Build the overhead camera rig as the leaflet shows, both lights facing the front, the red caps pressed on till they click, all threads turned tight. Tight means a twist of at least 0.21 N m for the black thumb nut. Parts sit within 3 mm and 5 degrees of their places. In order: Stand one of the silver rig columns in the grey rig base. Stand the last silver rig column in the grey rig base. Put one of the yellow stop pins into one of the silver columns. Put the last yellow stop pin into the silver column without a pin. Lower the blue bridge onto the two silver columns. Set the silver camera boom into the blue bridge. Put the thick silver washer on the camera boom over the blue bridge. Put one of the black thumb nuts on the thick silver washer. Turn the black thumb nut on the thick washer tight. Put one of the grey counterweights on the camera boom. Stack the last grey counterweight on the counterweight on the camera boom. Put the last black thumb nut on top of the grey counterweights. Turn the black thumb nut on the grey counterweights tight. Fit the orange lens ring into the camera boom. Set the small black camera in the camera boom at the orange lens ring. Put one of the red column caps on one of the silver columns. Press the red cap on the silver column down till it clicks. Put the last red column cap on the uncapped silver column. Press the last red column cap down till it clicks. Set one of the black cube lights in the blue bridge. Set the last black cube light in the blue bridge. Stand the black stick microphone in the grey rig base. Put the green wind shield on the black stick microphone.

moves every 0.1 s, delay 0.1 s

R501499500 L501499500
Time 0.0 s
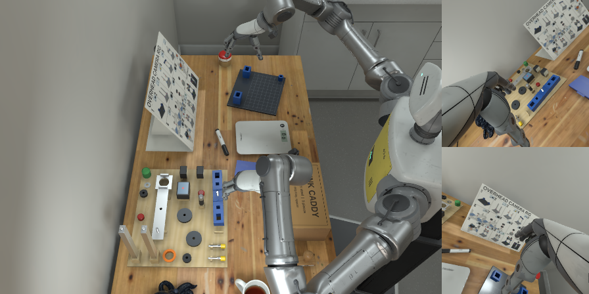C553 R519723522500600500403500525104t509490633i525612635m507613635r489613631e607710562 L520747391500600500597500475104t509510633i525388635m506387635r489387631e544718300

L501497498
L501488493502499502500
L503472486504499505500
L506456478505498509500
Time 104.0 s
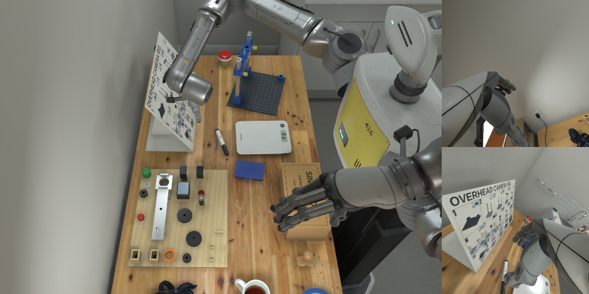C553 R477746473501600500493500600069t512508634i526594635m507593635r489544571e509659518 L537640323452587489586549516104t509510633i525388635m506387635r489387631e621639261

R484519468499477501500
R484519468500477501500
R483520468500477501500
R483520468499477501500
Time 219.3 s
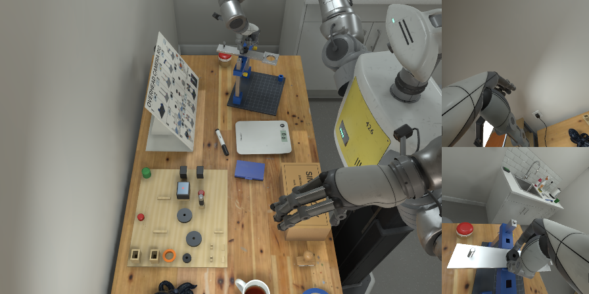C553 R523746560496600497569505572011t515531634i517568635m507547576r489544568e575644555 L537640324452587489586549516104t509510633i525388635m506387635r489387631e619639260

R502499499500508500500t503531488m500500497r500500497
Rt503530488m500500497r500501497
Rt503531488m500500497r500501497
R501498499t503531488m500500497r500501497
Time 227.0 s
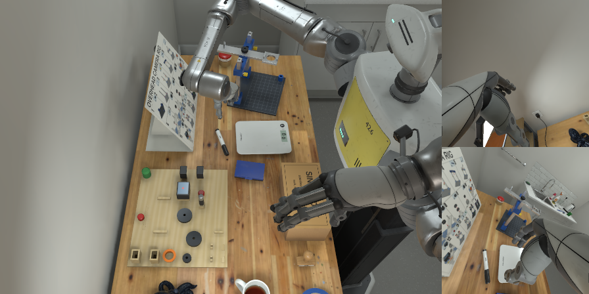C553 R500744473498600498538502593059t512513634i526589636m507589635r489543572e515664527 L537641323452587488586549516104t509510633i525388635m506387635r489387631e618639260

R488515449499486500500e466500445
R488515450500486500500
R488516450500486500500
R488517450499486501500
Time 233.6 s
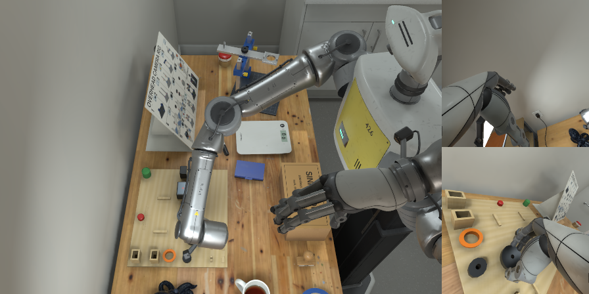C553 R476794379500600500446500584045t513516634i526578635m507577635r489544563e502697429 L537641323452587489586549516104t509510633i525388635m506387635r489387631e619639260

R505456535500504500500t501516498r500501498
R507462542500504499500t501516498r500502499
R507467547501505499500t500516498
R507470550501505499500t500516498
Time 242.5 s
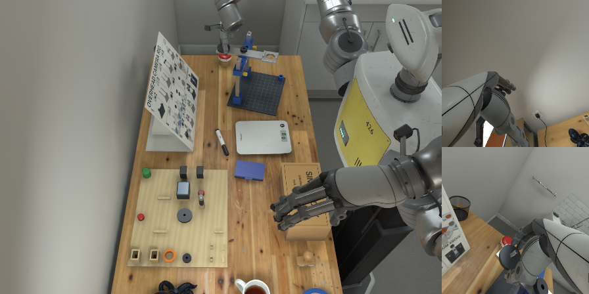C553 R502748567498600500496500600057t512511634i526585636m507584636r489546562e574647556 L537640324452587489586549516104t509510633i525388635m506387635r489387631e618639260

Rt500501500r500499506
Rr500499505
R502498499r500498504
R502489499t500501500r500498503
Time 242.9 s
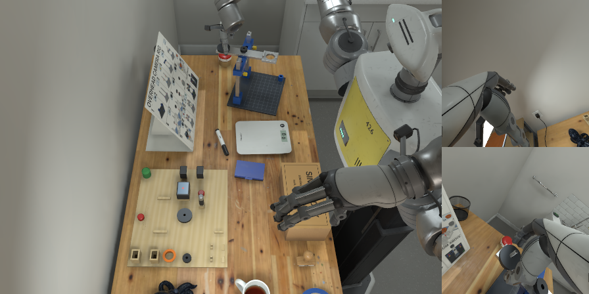C553 R502748567498600500496500600063t512511634i526590636m507590635r489545569e574647556 L537640324452587489586549516104t509510633i525388635m506387635r489387631e618639260

R501478498
R498468488500497500500
R495464474500494500500
R493471461501492500500
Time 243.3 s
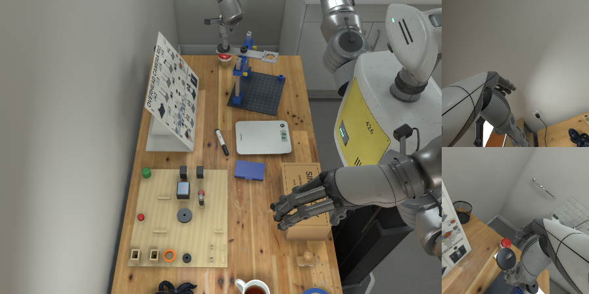C553 R501738563498600500493500600063t512511634i526590636m507590635r489543571e578646556 L537640324452587488586549516104t509510633i525388635m506387635r489387631e618639260

R490481452501491500500
R488490447500491499500
R488496445499491499500
R489500446499491499500
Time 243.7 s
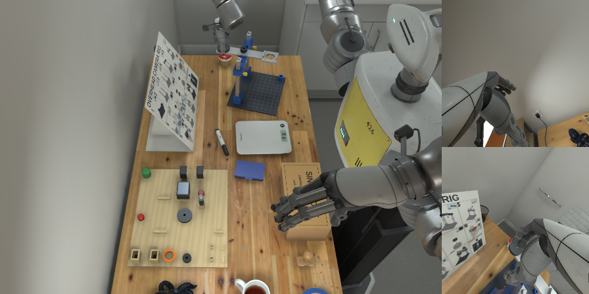C553 R497731543498600501480499598063t512511634i526590636m507590635r489543571e574645555 L537640323452587489586549516104t509510633i525388635m506387635r489387631e618639260

R490503447500492500500
R491504447500492500500e458498488
R491506446500491500500e455497484
R490507446499491500500
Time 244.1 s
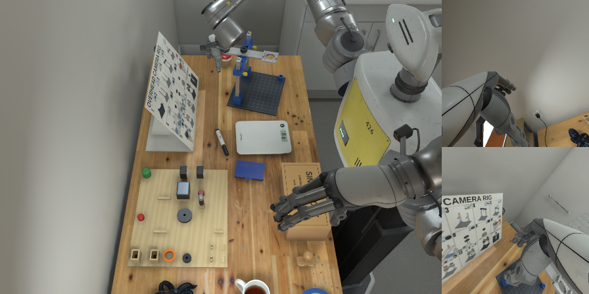C553 R492732521498600501468499595063t512511634i526590636m507590635r489543571e559645552 L537640324452587488586549516104t509510633i525388635m506387635r489387631e618639260

R490508447499491499500
R490509448500492499500
R490511449500492500500
R490512448499491500500
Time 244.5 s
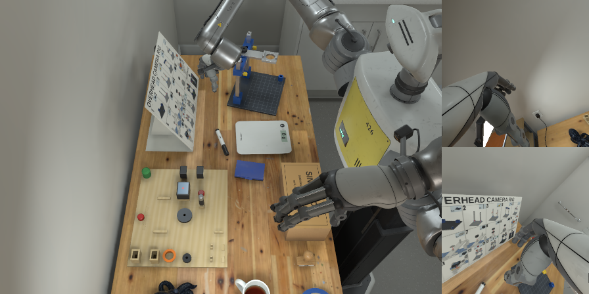C553 R487736498499600501457499590063t512511634i526590636m507590635r489543571e539645542 L537640323452587488586549516104t509510633i525388635m506387635r489387631e619639260

R490512449499491500500e456506466
R491513449499491500500
R491514449500491500500
R491515449500492500500
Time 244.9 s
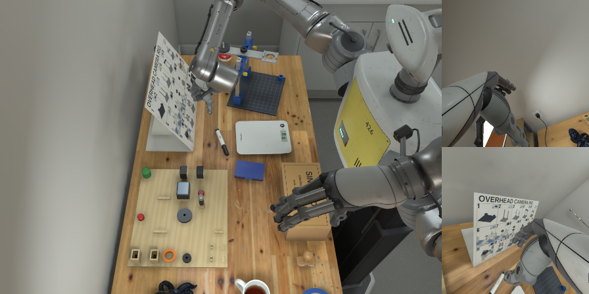C553 R483742476499600500445499584063t512511634i526590636m507590635r489543571e520648528 L537640323452587488586549516104t509510633i525388635m506387635r489387631e619639260

R490515450499492500500
R490516451499491500500
R491518451499491500500e473514456
R491519451499491501500
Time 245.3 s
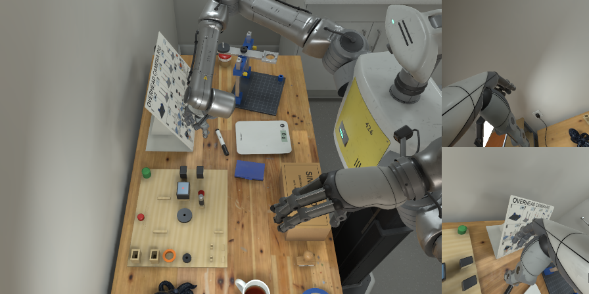C553 R478749454500600500435500576063t512511634i526590636m507590635r489543571e505655510 L537640323452587489586549516104t509510633i525388635m506387635r489387631e619639260

R491519451499491501500
R491521453500491500500
R490522453500491500500
R490523454499492501500
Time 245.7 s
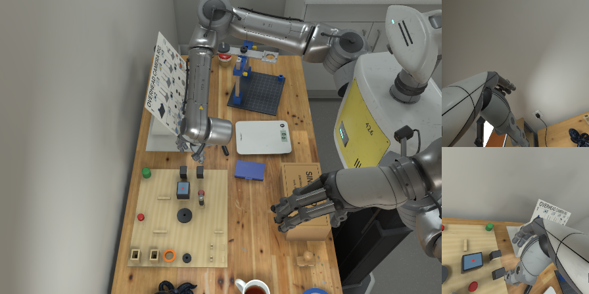C553 R474758433500600501426500567063t512511634i526590636m507590635r489543571e496662491 L537640323452587489586549516104t509510633i525388635m506387635r489387631e619639260

R491525456499492501500
R492528458499491501500
R492531459499491501500
R492535463499491501500
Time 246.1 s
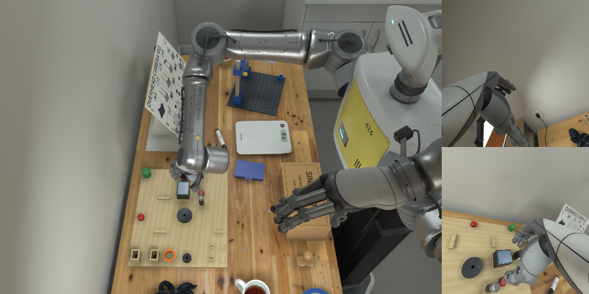C553 R470770413500600501418500558063t512511634i526590636m507590635r489543571e492672473 L537640323452587489586549516104t509510633i525388635m506387635r489387631e619639260

R493538468499491500500
R495535479499493500500
R498528489499495501500
R499516497
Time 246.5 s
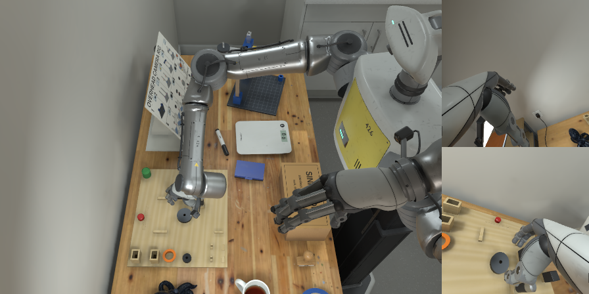C553 R467785401501600501412500548063t512511634i526590636m507590635r489543571e492684460 L537641323452587489586549516104t509510633i525388635m506387635r489387631e619639260

hold
hold
hold
hold
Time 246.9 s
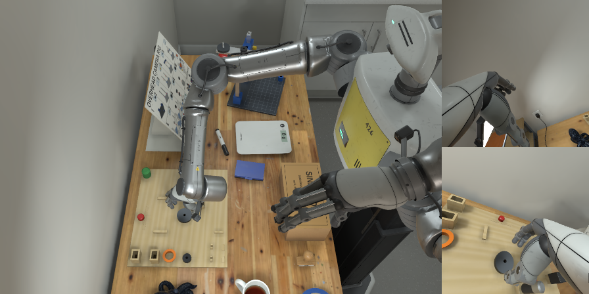C553 R467788400500600500412500547063t512511634i526590636m507590635r489543571e493687458 L537640323452587489586549516104t509510633i525388635m506387635r489387631e619639260

hold
R501500502
R500500504
hold
R501499502
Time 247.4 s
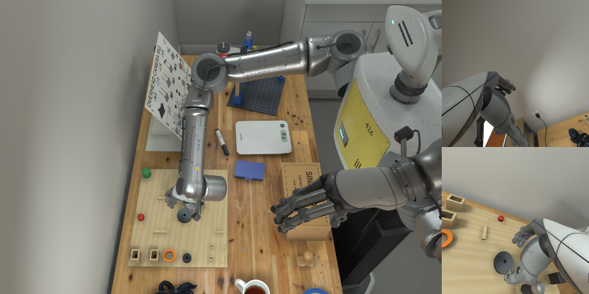C553 R466788401500600500412500547063t512511634i526590636m507590635r489543571e493687459 L537640323452587489586549516104t509510633i525388635m506387635r489387631e619639260

R501499501500499500500
hold
R501502501
R502510501
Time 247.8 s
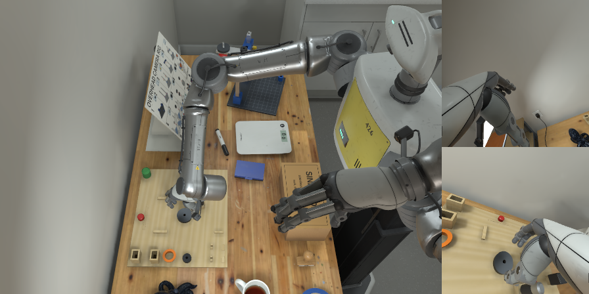C553 R466788401500600500411500546063t512511634i526590636m507590635r489543571e493687459 L537640323452587489586549516104t509510633i525388635m506387635r489387631e619639260

R502517500
R501518500
R500516501
R501513502
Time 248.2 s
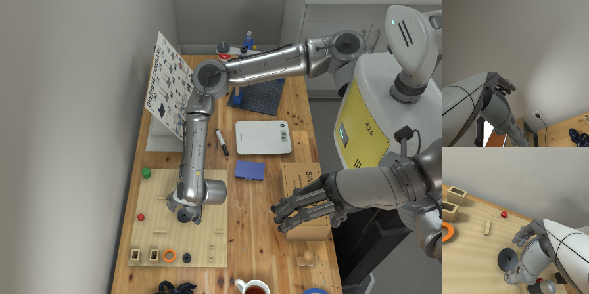C553 R467795400500600500411500546063t512511634i526590636m507590635r489543571e493691457 L537640323452587489586549516104t509510633i525388635m506387635r489387631e619639260

R501509501
R501505501
R501502501
hold
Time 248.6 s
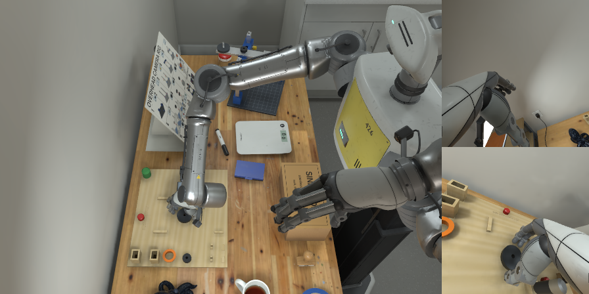C553 R467799400500600500411500546063t512511634i526590636m507590635r489543571e494694456 L537640323452587489586549516104t509510633i525388635m506387635r489387631e619639260

hold
Rt500503500i500498500m500497500
Rt501505500i500496500m500495500
hold
Rt501504500i500495500m500495500
Rt501504500i500495500m500495500
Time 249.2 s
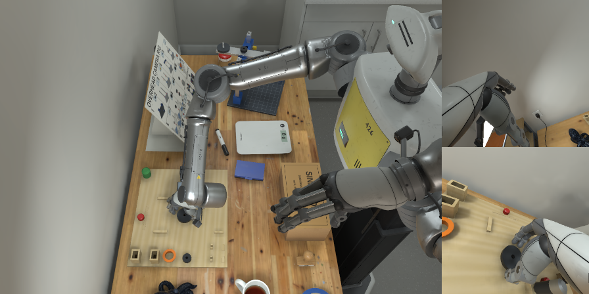C553 R466799400500600500411499546057t513515634i526588636m507588635r489543571e494694456 L537640323452587489586549516104t509510633i525388635m506387635r489387631e619639260

Ri500495500m500495500
Rt500499500i500495500m500495500
Ri500494500m500495500
Rm500495500
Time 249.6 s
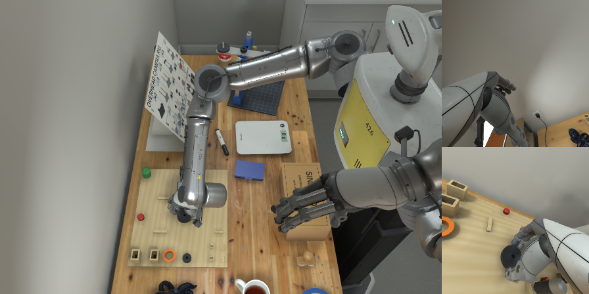C553 R467799400500600500411500546050t513517634i526585636m507582635r489543571e494694456 L537640323452587489586549516104t509510633i525388635m506387635r489387631e619639260

Ri500494500m500495500
R502501501i500493499m499500500
Ri500493500
Ri499493500
Rt500505499i499496499m500497499
Rt501511499i499494498m500494498r500501497
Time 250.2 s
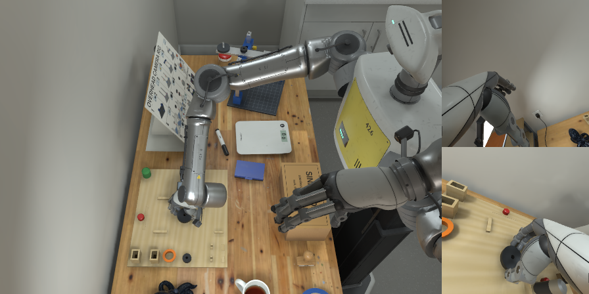C553 R466799401499600500411499546048t513516634i526580636m507579635r489543571e494694456 L537640323452587489586549516104t509510633i525388635m506387635r489387631e619639260

R502501501t501516498i499491498m500492498r500500497
Rt501515498r500500497
Rt501515498i499490498m500492498r500500497
Rt501514498r500500497
Rt501514498r500500497
Rt500514498r500501497
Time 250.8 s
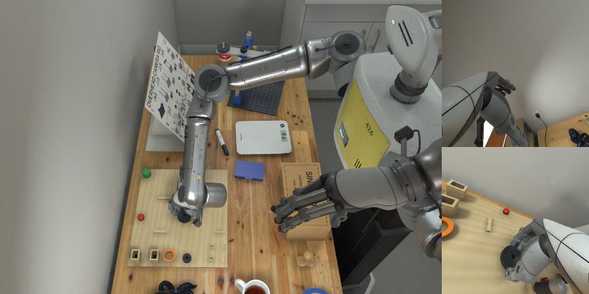C553 R466799401499600500411499546045t513517634i526579635m507578635r489544566e494694456 L537640323452587489586549516104t509510633i525388635m506387635r489387631e619639260

R502496501t500514498r500501497
R502485501t500514498r500501497
R501470503t501515498i499492499r500501497
R502456508t501515498
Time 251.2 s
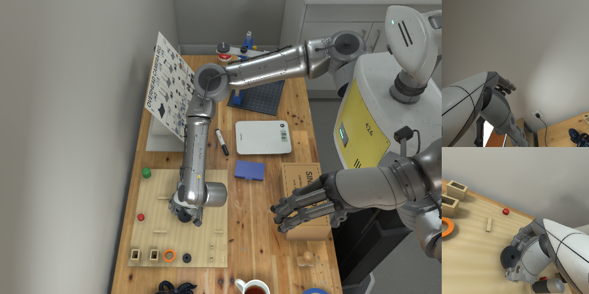C553 R467797400500600500411500546045t513517634i526579635m507578635r489545563e494693457 L537641323452587489586549516104t509510633i525388635m506387635r489387631e619639260

R504449516t501515498r500501499
R505449524500499499500t500515498r500501499
R507453532t500515498
R508458539500500499500t500515498
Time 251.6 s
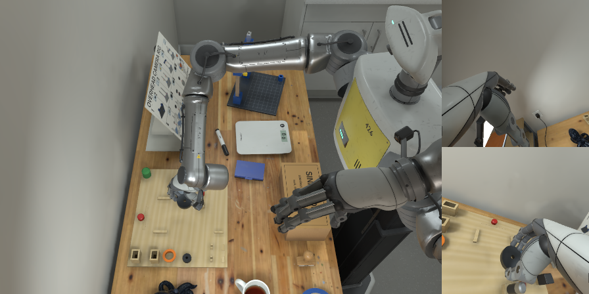C553 R468778406500600500411500546045t513517634i526579636m507578635r489546561e492678466 L537640323452587489586549516104t509510633i525388635m506387635r489387631e619639260

R509463544t500515498
R510467546t500515498
R511471548t500515498
R511473550t500515498
